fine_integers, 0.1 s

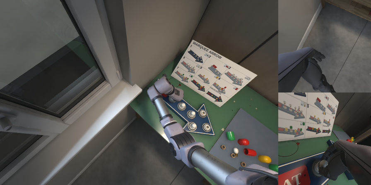R 440 -323 891, 1 0 -100, -38 -92 0, 21, tips 15 28 124, 22 64 126, 5 64 125, -12 43 56, -28 40 50. L -167 256 660, -79 -9 -61, -61 -3 79, 96, tips 15 12 123, 26 -105 124, 5 -106 125, -16 -106 122, -40 -102 103. Base. Camera 214 -15 1733, 35 -10 -93, -27 -96 0
44042,-32289,89107,30795,-6154,143,2053,1498,2850,12365,2195,6388,12581,500,6418,12544,-1179,4306,5594,-2775,4016,5047,-16668,25590,65966,17181,-15845,-7494,9600,1503,1206,12306,2592,-10547,12442,500,-10624,12529,-1612,-10638,12167,-3973,-10205,10317,0,0,0

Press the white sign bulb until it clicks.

43984,-32293,89219,30661,-6637,13,2003,1524,2873,12396,2195,6488,12481,500,6418,12444,-1171,4315,5597,-2734,3943,5111,-16766,25618,65985,17155,-15867,-7530,9600,1500,1197,12309,2592,-10542,12444,500,-10618,12530,-1612,-10641,12165,-3972,-10202,10318,15,22,1
